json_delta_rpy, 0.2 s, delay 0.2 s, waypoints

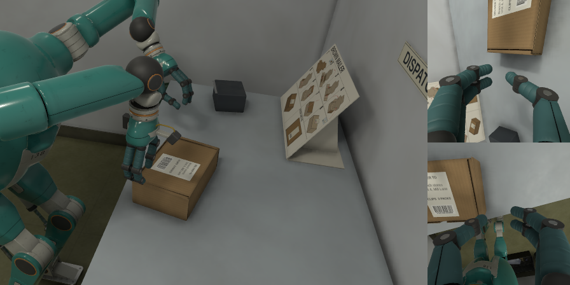R 506 -170 975, -1 1 -100, -11 -99 -1, 36, tips 0 -27 146, 12 26 147, -12 26 146. L 494 159 974, 64 -28 -72, -73 8 -68, 20, tips 0 19 145, 12 -18 146, -12 -18 147. Base. Camera 746 -787 1537, -12 81 -58, 97 23 12

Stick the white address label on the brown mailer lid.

{"done": true}
